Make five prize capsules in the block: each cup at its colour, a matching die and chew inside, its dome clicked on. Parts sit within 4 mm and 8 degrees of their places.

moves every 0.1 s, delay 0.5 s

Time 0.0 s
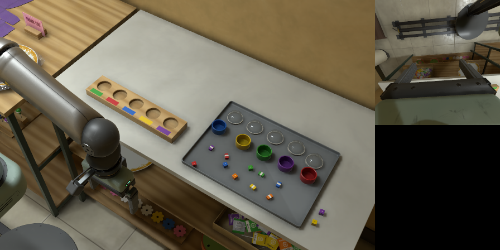C551 R460729381500600500417500555110e385647427

hold
B500497500
B500488500
B500475501
B500463501
B499453501
B499446501
B500440502
B500437502
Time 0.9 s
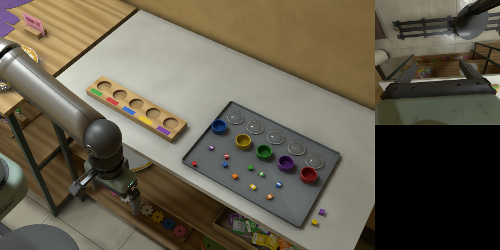C551 R462729379500600500417500555110e387647426

B499437501
B499439501
B499443502
B499450502
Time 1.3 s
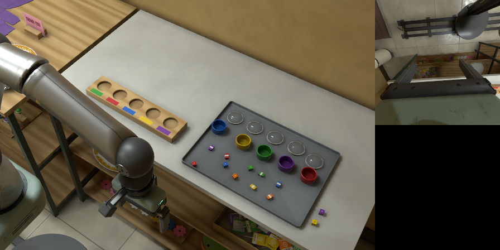C551 R483729366500600500416500555110e409647411

B499459501
B499469500
B500481500
B500493500
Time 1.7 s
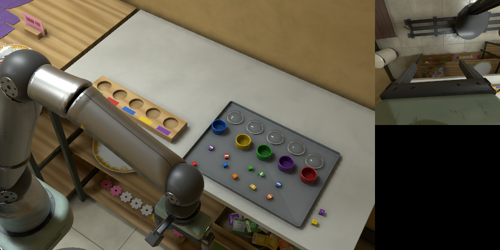C551 R506729351500600500416500554110e431647396

hold
hold
hold
hold
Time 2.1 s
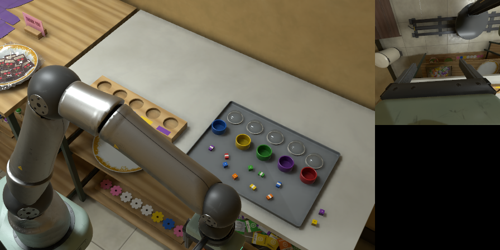C551 R519729343500600500416500554110e443647388

hold
R504503510
R509507521
R514511531
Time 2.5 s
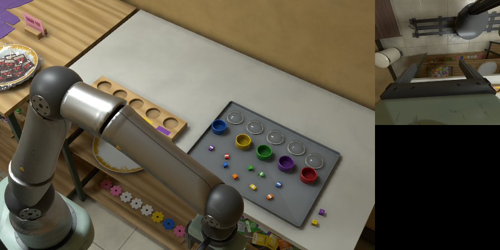C551 R518729344500600500416500554110e443647388

R517513538
R519514543
R519515545500500500467
R520516545
R520516545
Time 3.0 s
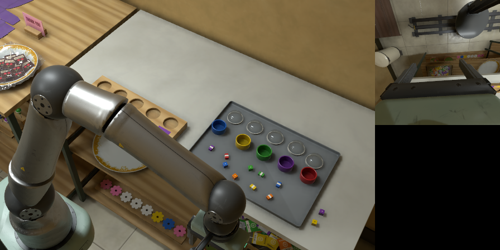C551 R520731348500600500416500554110e444647389

R520516546
R520515546
R520516545
R520516545e516515522
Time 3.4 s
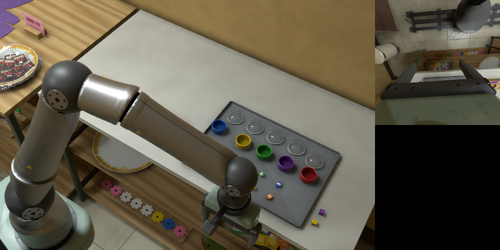C551 R529738368500600500416500554092e449650397

R520516546
R520516545
R519517544
R520517545
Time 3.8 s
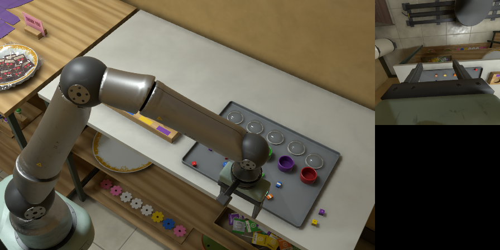C551 R537744386500600500416500554077e454653403

R520517546
R520517545500501500500
R519517545
R519518544
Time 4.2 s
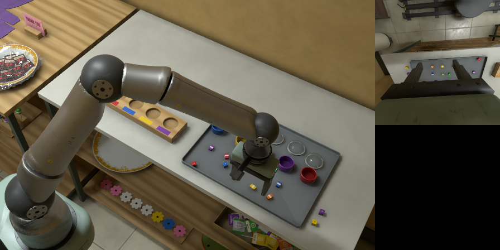C551 R546751406500600500416500554077e461661412

R520518544
R519519544e517537519
R517519540
R515517534
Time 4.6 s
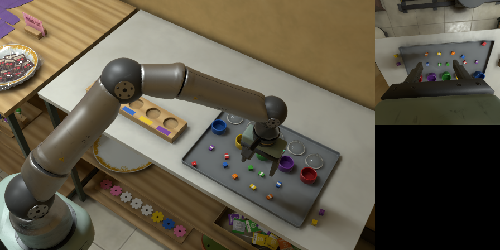C551 R554758426499600500416500555077e469671421

R512514523501500499500
R507511514
R503506507
hold
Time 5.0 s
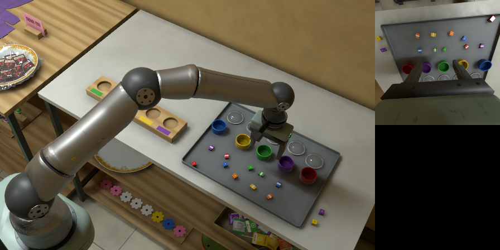C551 R563766446499600499416500555077e477686429

hold
hold
R498511501500500500484
R496522503
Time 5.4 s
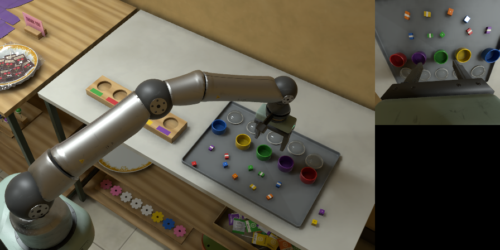C551 R568773457500600500416500555077e483699432

R496526504
R496524503
R497523502
R499521501
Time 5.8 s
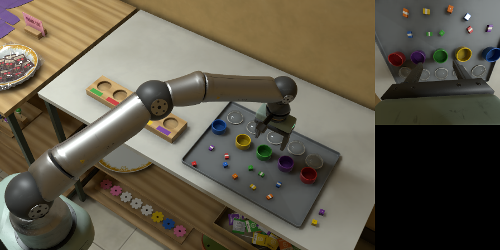C551 R568774458500600500416500555077e482699433

R500513500
R500505500
hold
hold
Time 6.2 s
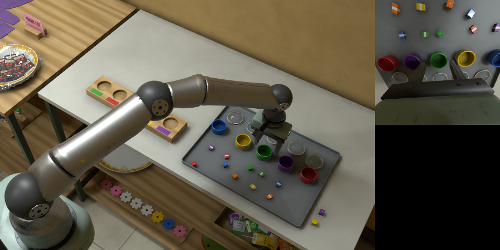C551 R566785459500600500416500555061e483702435

R500500500500500500479
hold
hold
hold
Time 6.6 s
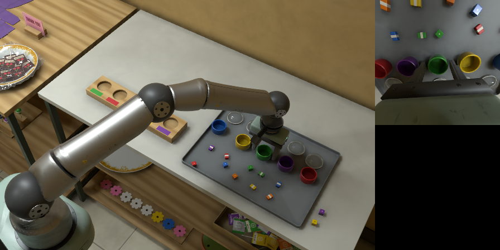C551 R566789459500600500416500555061e483703435

hold
hold
R500494500500500500504
R499487500
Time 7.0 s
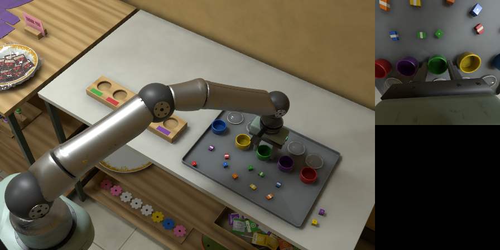C551 R566789459500600500416500555049e483704435

R492478504
R483472509
R470472516
R460477520e467465515
R455482524e464468516
R454485525
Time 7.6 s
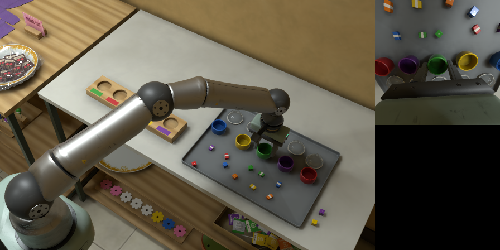C551 R565786459500600500416500555049e483702435

R453488524
R453490525
R452492525
R452493525
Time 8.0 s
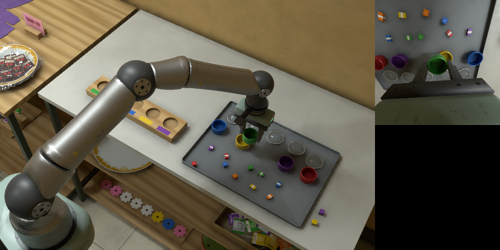C551 R549774468500600500416500555049e468685440

R452494525
R452496526e468488507
R452497526e469490507
R453497526e470490505
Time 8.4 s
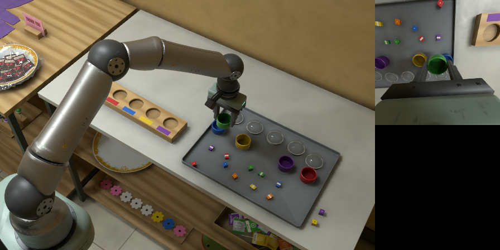C551 R528769479500600500416500555049e453674444

R453498525
R452499525
R452499525
R452500525
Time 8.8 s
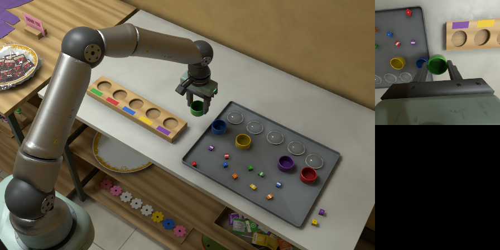C551 R506767490500600500416500555049e439668446

R452501525
R452502526
R452503526
R452504525e475505508
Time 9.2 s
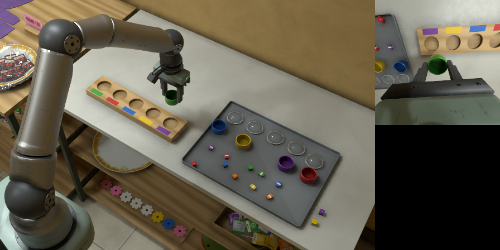C551 R485766501500600500416500555049e427664448

R453506525
R452507526
R453509525
R454511524
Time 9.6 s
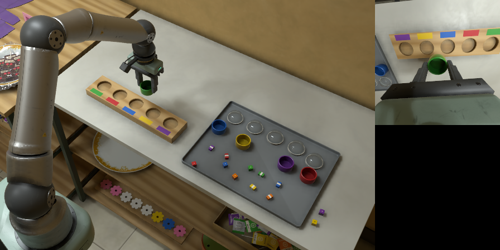C551 R467767511500600500416500555049e419664449

R459514522
R466517518
R477517512
R488514506
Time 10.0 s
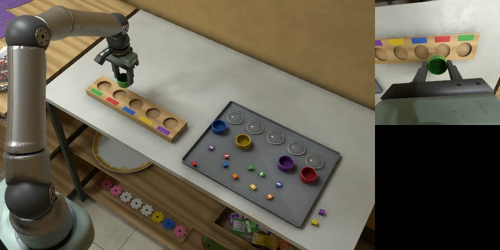C551 R446770522500600500416500555049e409666453

R496509502
hold
hold
hold
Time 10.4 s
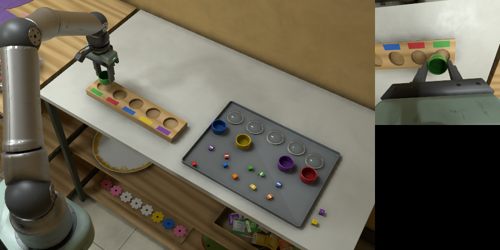C551 R428777531500600500416500555049e400673458

R501506500
R501513500
R500515500
R500513500
R500508500
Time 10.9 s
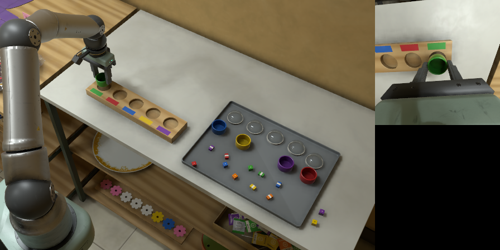C551 R427780532500600500416500555049e400674459

R500505500500500500510
R500502500500500500509
R500501500
hold
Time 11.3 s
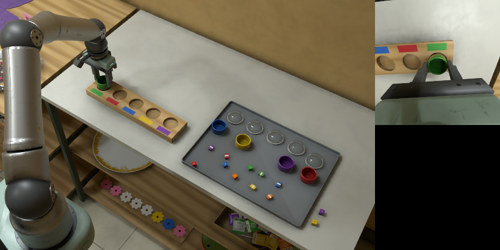C551 R427784532500600500416500555049e400676461

hold
hold
R500493500
R502486499500501500500e496494495
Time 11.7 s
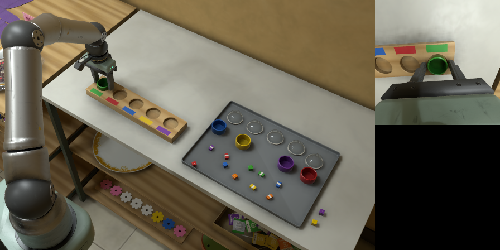C551 R427787532500600500416500555058e400677462

R512483492500504500500
R523483484500507500500
R535486476500511500500
R541490471500514500500
R545494470500515500500
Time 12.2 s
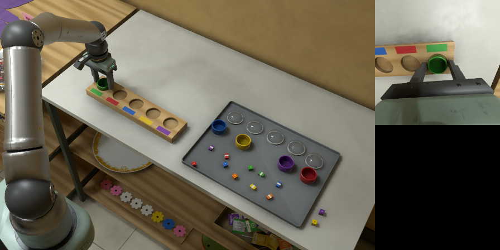C551 R427785532500600500417500555058e400677462

R545496470499515500465
R544497469499515500500
R544498469500515500500e515495494
R545498469500515500500
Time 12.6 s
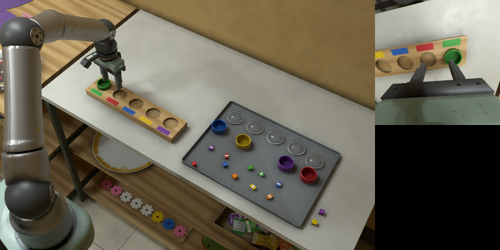C551 R439778524500600500425500566058e403671457

R545499470500515500500
R545499470500515500500
R545499469500514500500
R544500469499514500500
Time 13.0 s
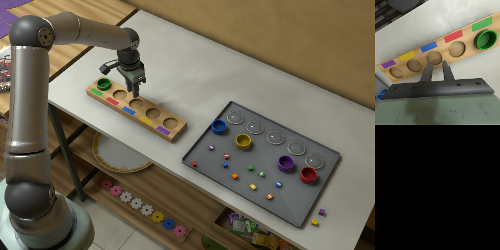C551 R459776510500600500442500581023e411667453

R544501469499515499500
R545501470500515499500
R545501470500515500500e523508500
R545501469500515500500e524510501
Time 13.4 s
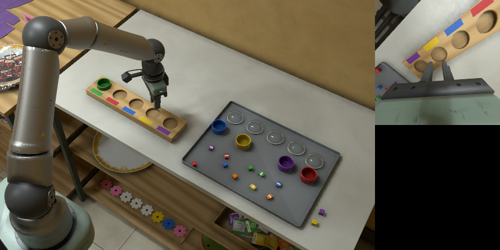C551 R479776497500600500462499592023e419666451

R544502470500514500500
R545502469500515500500
R545503469500515500500
R544503470500514499500
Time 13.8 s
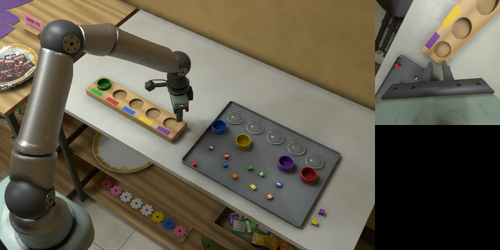C551 R501776482500600500486500599023e432668450

R544503470500515499500
R544503469500515500500
R545504469500515500500e533521493
R545504469500515499500e533523492
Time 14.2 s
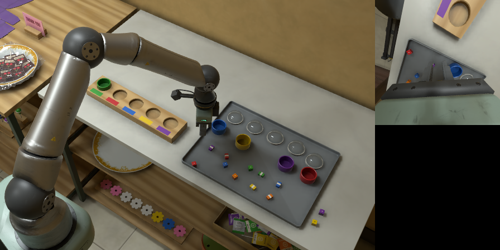C551 R521777468499600500509500600023e445673449

R544505471500514499500e533524489
R540506472500514500500e531524487
R534507476500514500500e528523487
R525507483500513499500e520518491
